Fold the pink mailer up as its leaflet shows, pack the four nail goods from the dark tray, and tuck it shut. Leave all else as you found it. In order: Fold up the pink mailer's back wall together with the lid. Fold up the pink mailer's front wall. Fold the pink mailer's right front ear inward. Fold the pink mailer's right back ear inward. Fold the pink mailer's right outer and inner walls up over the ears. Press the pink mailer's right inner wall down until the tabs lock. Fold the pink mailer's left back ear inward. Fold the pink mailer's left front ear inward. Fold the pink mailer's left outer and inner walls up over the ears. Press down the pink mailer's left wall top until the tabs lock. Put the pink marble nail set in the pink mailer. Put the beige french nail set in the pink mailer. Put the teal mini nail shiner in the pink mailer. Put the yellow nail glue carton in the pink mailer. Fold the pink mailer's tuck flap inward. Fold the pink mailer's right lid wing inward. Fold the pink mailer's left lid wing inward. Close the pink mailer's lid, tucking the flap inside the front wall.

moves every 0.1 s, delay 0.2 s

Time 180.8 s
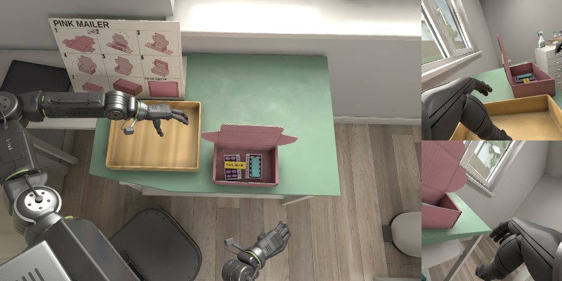C574 R548742247529589536580457542054t513506604i517573605m504574606r489574602l477574592e512730147 L469732329539587468411527463081t513509603i520412604m505412605r491466555l482467550e358687325

R500466499e502470501 L499466499e500470500
R500468499e501471501 L499468499e500471500
R500470499e501472501 L500469499e501471500
R499473499e500473501 L500472499e501473500
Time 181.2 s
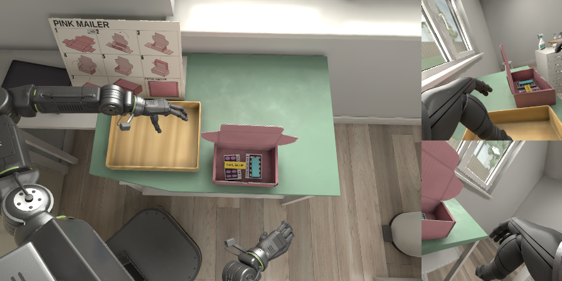C574 R548732247529589536580457542054t513506604i517573605m504574606r489574602l477574592e512720147 L469721329539587468411527463081t513509603i520412604m505412605r491466555l482467550e358678325

R499472499e500473501 L500472499e501473500
R499472499e500472501 L499472499e501473500
R500471499e500472501 L499472499e501472500
R500472499e500472501 L499472499e501472500
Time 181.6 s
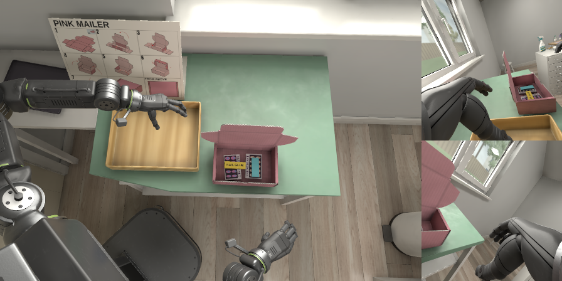C574 R548723247529589536580457542054t513506604i517573605m504574606r489574602l477574592e512712147 L469713329539587468411527463081t513509603i520412604m505412605r491466555l482467550e358669325

R500475499e499473500 L500475499e501473501
R499482499e497476500 L500481499e502477501
hold
L499495499
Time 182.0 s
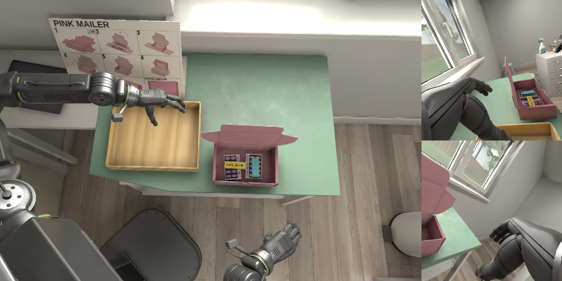C574 R548715247529589536580457542054t513506604i517573605m504574606r489574602l477574592e512703147 L469705329539587469411527463081t513509603i520412604m505412605r491466555l482467550e358661325

hold
R500498500
hold
hold
hold
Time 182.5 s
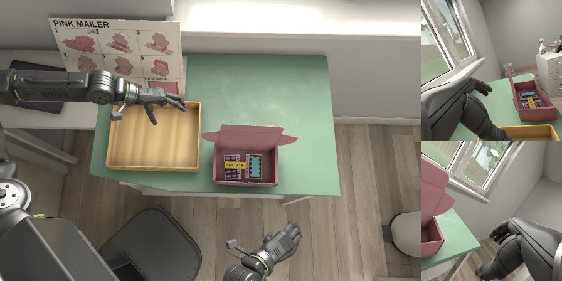C574 R548714247529589536580457542054t513506604i517573605m504574606r489574602l477574592e512701147 L469704329539587468411527463081t513509603i520412604m505412605r491466555l482467550e358659325

hold
Lt500501500r500501502
Li499499500m499500500r500501514l501502506
Lt500501500i498499500m499499500r499490535l500498524
Lt500501500m498499500r497459544l497477539
Lr498448532l494450530
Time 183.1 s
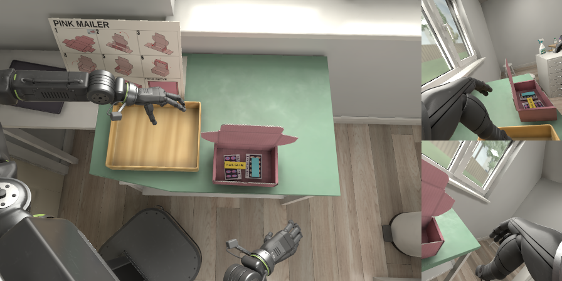C574 R548714247529589536580457542054t513506604i517573605m504574606r489574602l477574592e512701147 L469704329539587468411527463081t513510603i519411604m505412605r492468564l482469554e358659325

Lr499455512l495450512
Lr501480500
Lr500491498l500489496
Lr500496499l499495497 B500499501
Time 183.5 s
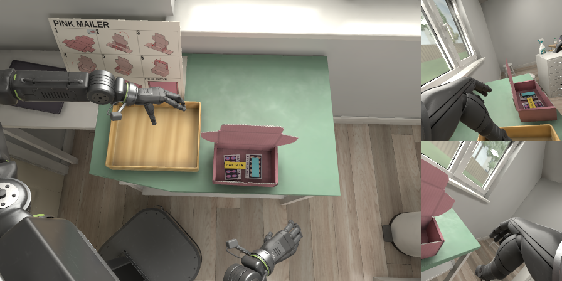C574 R548714247529589536580457542054t513506604i517573605m504574606r489574602l477574592e512701147 L469704329539587468411527463081t513511603i518411604m503411605r489416603l477420590e358659325

B501495506
B502486514
Ll500500501 B504476525
Ll501501501 B506467535
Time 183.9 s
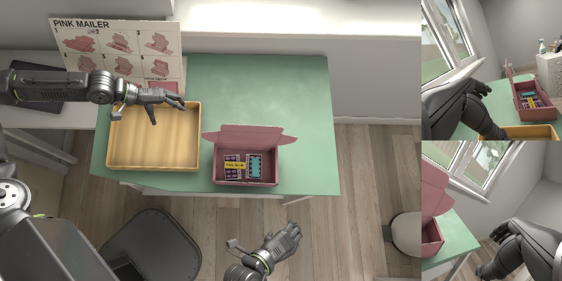C574 R548714248528589536579457543054t513506604i517573605m504574606r489574602l477574592e515701147 L468704329539586469411527462081t513510603i518411604m503411605r489410602l476413586e358659323

Ll501500500 B508458544
B510450552
B511444559
B513439565
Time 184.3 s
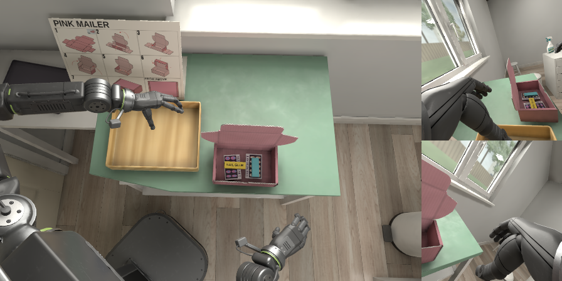C574 R555714253524589539574457551054t513506604i517573605m504574606r489574602l477574592e535701149 L467704325542586473416527453081t513510603i518411604m503411605r489410602l477413586e358659305

R500500499 Ll499498499 B514434570
B515430574
B516428575
B516428576
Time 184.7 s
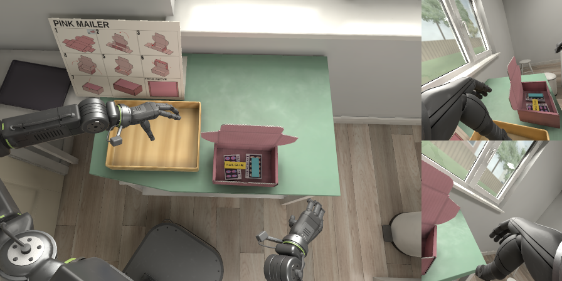C574 R566714263517589543563457564054t513506604i517573605m504574606r489574602l477574592e567701158 L466704317547586482426527438081t513510603i518411604m503411605r489410602l477413586e363659277

B516429575
B515432573
B514435568
B512440563
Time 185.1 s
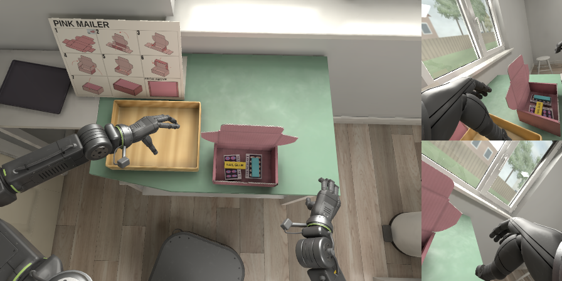C574 R577714277507589546548457576054t513506604i517573605m504574606r489574602l477574592e599701175 L468704309549587492441527424081t513510603i518411604m503411605r489410602l476412586e375659247

B511446557
B510454550
B508461541
B505470532
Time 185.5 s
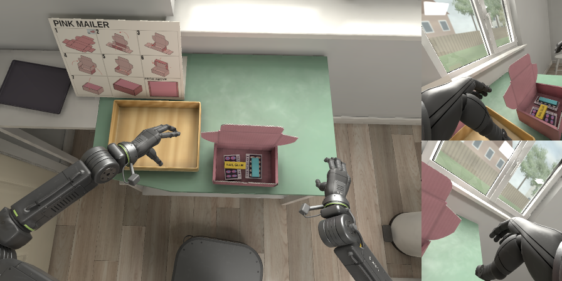C574 R583714290499589546534457584054t513506604i517573605m504574606r489574602l477574592e621701193 L470704302550587501455527415081t513510603i518411604m503411605r489410602l476412586e388659227

B503479522
B502489511
hold
hold
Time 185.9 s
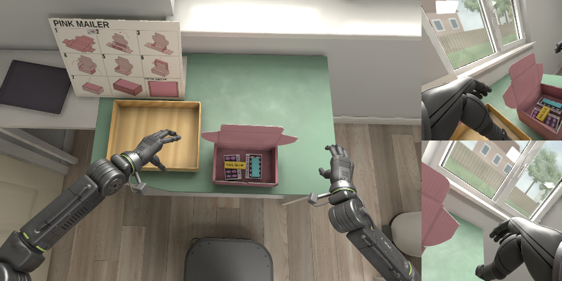C574 R585714297495589546527457586054t513506604i517573605m504574606r489574602l477574592e630701201 L471704300550587505463527411081t513510603i518411604m503411605r489410602l476412586e395659219

hold
hold
hold
hold
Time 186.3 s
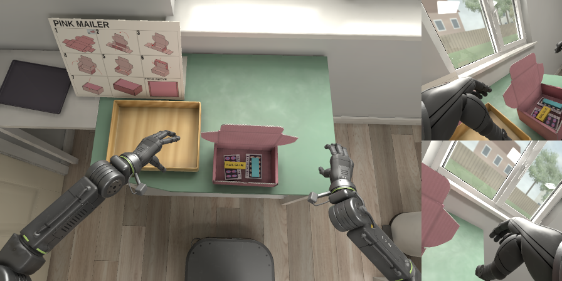C574 R584714297495589546527457586054t513506604i517573605m504574606r489574602l477574592e630701201 L470704300550586505463527411081t513510603i518411604m503411605r489410602l476412586e395659219

hold
hold
R489486503509502496500t500497500i500502500m500502499r500502500l500503499 L501508510496497491500t500497501i500503501m500504500r500503500l500503501
R479473508519504493500t500493500i500506500m500506499r500506500l499506498 L503516521493494482500t500496501i500505501m500506500r500505500l500504502
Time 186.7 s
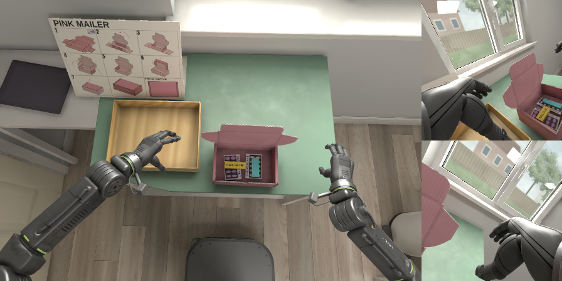C574 R585714297495589546527457586054t513506604i517573605m504574606r489574602l477574592e630701201 L471704300550587505463527411081t513510603i518411604m503411605r489410602l476412586e395659219

R470463512527506490500m500505500 L505523530489492475500t500496501m500506500r500505500
R465460515530507489500 L506525533488491472500t500495500i500505500m500506500r500505500l500502501
R462461516531507489500e452530519 L508524532488490471500t500494500i500505500m500506500r500505500l501505503
R459463518531506489500e452526523 L511523528488489470500t500495500i500505500m500506500r500505500l501510504
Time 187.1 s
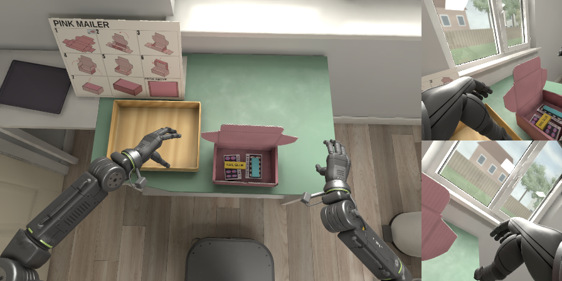C574 R579706300503579561527441576066t513500604i517579605m504579605r489579602l476580590e620710204 L472708306564577501472525407077t513506604i518416605m503417605r489415602l476416587e398666224

R455465524530503489500e453519530 L514521524488489470500t500495500i500505500m500506500r500505500l501514504
R451465532528500489500e454513537 L516519521488489470500t500494500i500504500m500506500r500505500l500501500
R448467539526498490500e456506543 L517517518487489471500i500505500m500505500r500505500l500501500e530551503
R445470541525496490500e457500546 L518516515487490471500t500495500i500505500m500505500r500505500l500504500e533552499
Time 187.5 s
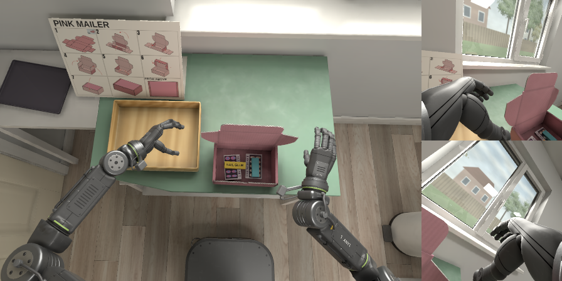C574 R567695308516555582522417552067t513500604i517579605m504579605r489580602l476580590e606717212 L476714315585553500489518402064t513500604i518423605m503424605r489421602l477427592e405681228

R439477536524494491500e459497543 L519513511487490471500t500495500i500505500m500505500r500505500l500508501e535552494
R433483529523491492500e460495539 L522511507488490471500t500495500i500505500m500505500r500505500l500507500e537549491
R427491520517487494500e464493533 L528507503490491476500t500495500i500505500m500505500r500505500l500505500e533540492
R424496513510482497500 L537504499493493482500t500495500i500505500m500505500r500505500l500505500
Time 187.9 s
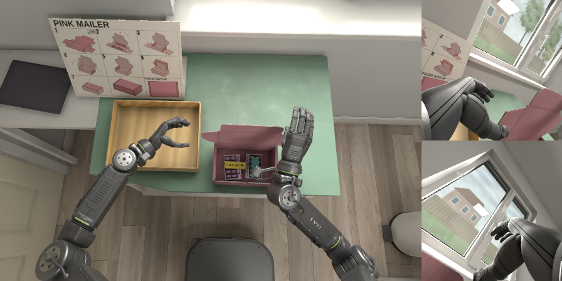C574 R550685321518531593511405529067t513500604i517579605m504579605r489580602l476580590e593717226 L482718320597525503502505400051t513493604i518429605m503431605r490428602l477431592e415697227

R423502509504479499500 L547501497496496489500t500495500i500505500m500504500r500505500l500506500
R427505506501479500500 L552500496t500496500i500505500m500504500r500505500l500505500
R446505503500484500500 L541499497499499498500t500496500i500505500m500504500r500505500l500505500
R469504501 L525499498t500496500i500505500m500504500r500505500l500505500
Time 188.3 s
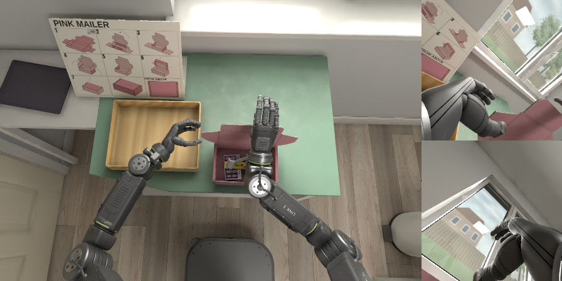C574 R526684326503519598503402519067t513500604i517579605m504579605r489580602l476580590e582715234 L494719320599507509509495401039t513488604i518435605m503436605r490434602l477438592e424705226

Lt500496500i500505500m500504500r500505500l500505500
Lt500496500i500505500m500504500r500505500l500505500
Lt500496500i500506500m500504500r500505500l500505500
Lt500495500i500506500m500504500r500505500l500505500
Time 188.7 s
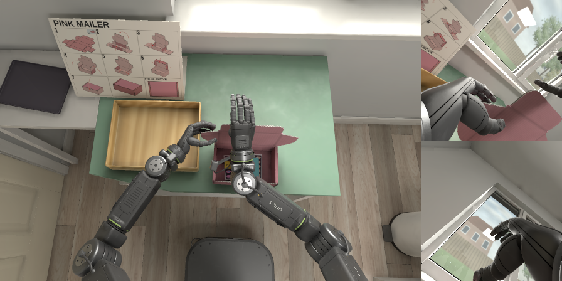C574 R515685327493519598501402519067t513500604i517579605m504579605r489580602l476580590e579714236 L502719320599506510510494401029t513483604i518441605m504441605r490440602l477444592e426706228

Lt500495500i500506500m500504500r500505500l500505500
R501499499 Lt500495500i500506500m500504500r500505500l500505500
Lt500495500i500506500m500504500r500505500l500505500
Lt500495500i500506500m500504500r500505500l500505500
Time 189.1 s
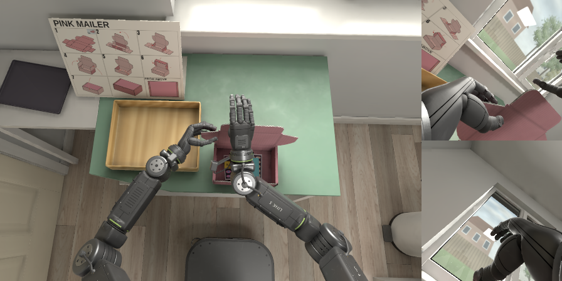C574 R515685327492519598501402519067t513500604i517579605m504579605r489580602l476580590e579714236 L502719320599506510510494401018t513478605i518448606m504446605r490446602l477450592e426706228

Lt500495500i500506500m500504500r500505500
Lt500495500i500506499m500504500r500505500
Lt500495500i500504499m500504500r500505500
Lt499500500m500504501r500505500
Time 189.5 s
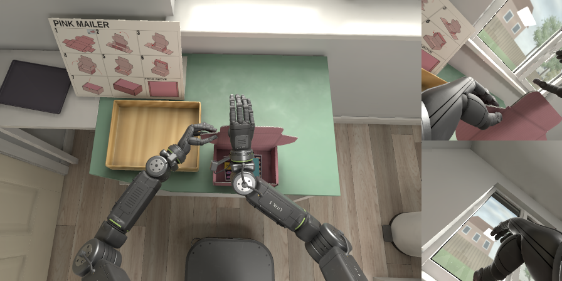C574 R515685327492519598501402519067t513500604i517579605m504579605r489580602l476580590e579714236 L502719320599506510510494401007t513472605i518455606m504451605r490452602l476455592e426706228

Lm500505500
Lt500496499m500500499r500504500
Lt502480493i499508497m500503498r500504500l501501500
Lt504465482i498517491m500506495r501505497l501502499
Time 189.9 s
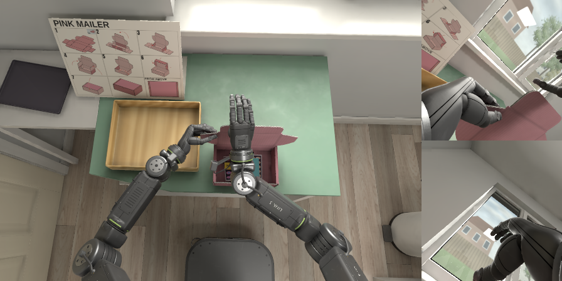C574 R515685327492519598501402519067t513500604i517579605m504579605r489580602l476580590e579714236 L502719320599506510510495401003t513472605i518458605m504456605r489457603l476455592e426706228

Lt507458473i498522487m501510495r502509496l501503499
Lt506461474i498523486r502509495
Li497524485r501508496
L501499498m498508495
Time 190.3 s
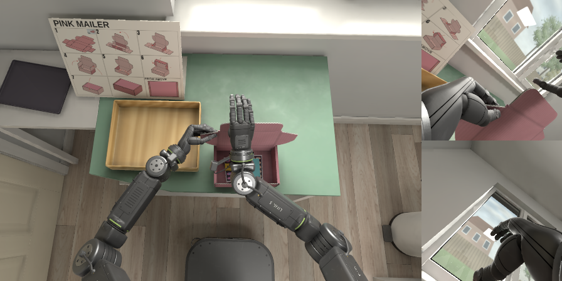C574 R515685327492519598501402519067t513500604i517579605m504579605r489580602l476580590e579714236 L502720320599506510510495401000t513467604i518458605m505457604r490458603l477457591e426706228

hold
Lr502507497
hold
hold
